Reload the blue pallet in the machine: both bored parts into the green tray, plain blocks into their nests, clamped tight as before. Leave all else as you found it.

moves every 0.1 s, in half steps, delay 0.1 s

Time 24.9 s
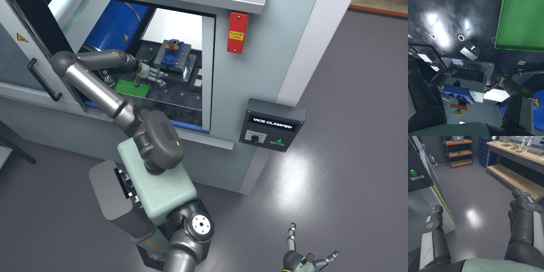C562 R591740285565535568574491434126t500425645i523574647m500574647r477574647e471701216 L425803513534588534412517544071t500545645i523398629m500457647r477398629e371694435

L510508504510536492500
L510508506512534490500
L510510506512532488500
L510514504514530484500
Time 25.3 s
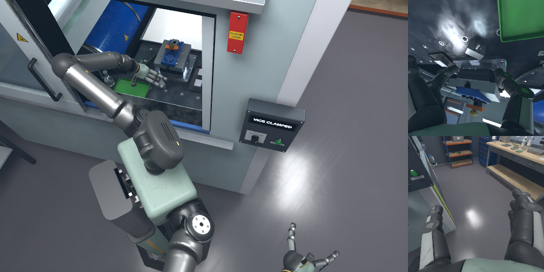C562 R591740285565535568574491434126t500425645i523574647m500574647r477574647e471701216 L427805514547583530426518565071t500545645i523398629m500457647r477398629e369697436

L508516504516526482500
L510518506518524480500
L512520506518524478500
L514524506514520482500
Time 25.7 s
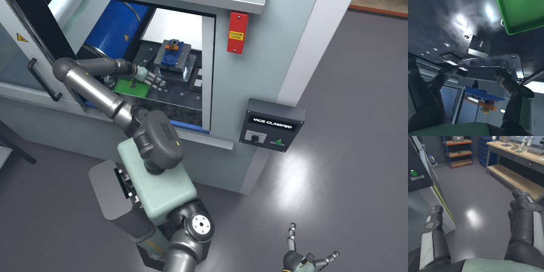C562 R591740285565535568574491434126t500425645i523574647m500574647r477574647e471701216 L430809515564572529444518580071t500545645i523398629m500457647r477398629e366704437

L512528506510512488500
L510522504506506494500
L506510500
hold
